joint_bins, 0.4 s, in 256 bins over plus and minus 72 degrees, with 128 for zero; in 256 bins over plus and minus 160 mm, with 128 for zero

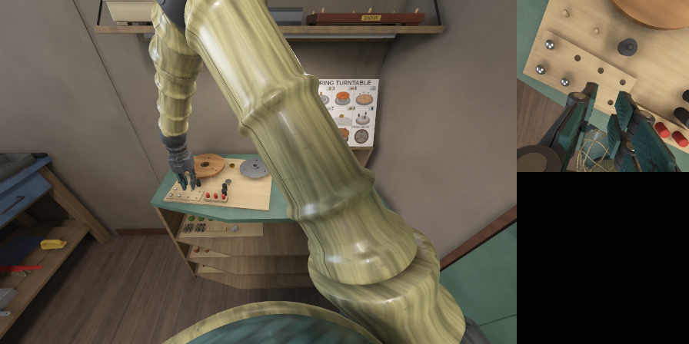R joints 138 -10 11 96 1 -41 37, 768 -35 92, 0 0 -100, -39 -92 0, 24. Torso joints 635. Camera 127 -39 615, 69 -36 -63, -46 -89 0

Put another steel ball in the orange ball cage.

122 123 131 119 128 126 133 55 127
